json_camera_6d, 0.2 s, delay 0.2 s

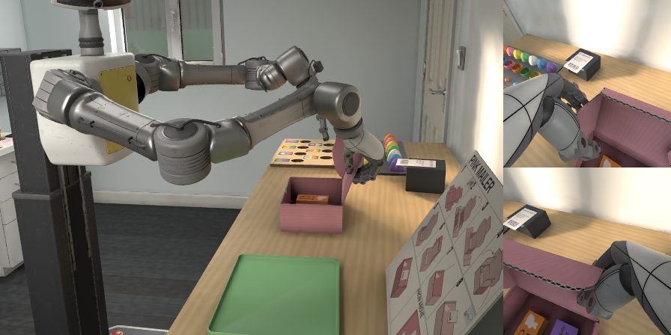R 252 10 1234, -18 63 76, 96 29 -1, 1, tips 17 38 132, 21 56 132, 7 55 136, -12 54 131. L 232 -85 1399, 11 97 -20, -80 -3 -60, 58, tips 13 -15 134, 24 -93 133, 7 -87 135, -11 -87 131. Base. Camera 1347, -3 -96 -28
{"right": {"position": [0.252, 0.010, 1.234], "rotation": [0.228, -0.721, 0.655, 0.957, 0.290, -0.014], "gripper": 0.001, "thumb": [0.017, 0.038, 0.132], "index": [0.021, 0.056, 0.132], "middle": [0.007, 0.055, 0.136], "ring": [-0.012, 0.054, 0.131]}, "left": {"position": [0.232, -0.085, 1.399], "rotation": [0.595, -0.231, -0.770, -0.796, -0.033, -0.605], "gripper": 0.058, "thumb": [0.013, -0.015, 0.134], "index": [0.024, -0.093, 0.133], "middle": [0.007, -0.087, 0.135], "ring": [-0.011, -0.087, 0.131]}, "base": [0.000, 0.000, 0.000]}

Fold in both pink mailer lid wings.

{"right": {"position": [0.252, 0.009, 1.235], "rotation": [0.233, -0.718, 0.656, 0.956, 0.294, -0.017], "gripper": 0.000, "thumb": [0.013, 0.068, 0.119], "index": [0.021, 0.043, 0.126], "middle": [0.005, 0.036, 0.124], "ring": [-0.011, 0.051, 0.129]}, "left": {"position": [0.251, -0.114, 1.454], "rotation": [0.269, -0.270, -0.924, -0.951, -0.224, -0.212], "gripper": 0.056, "thumb": [0.013, -0.015, 0.134], "index": [0.025, -0.087, 0.135], "middle": [0.007, -0.087, 0.135], "ring": [-0.011, -0.087, 0.131]}, "base": [0.000, 0.000, 0.000]}
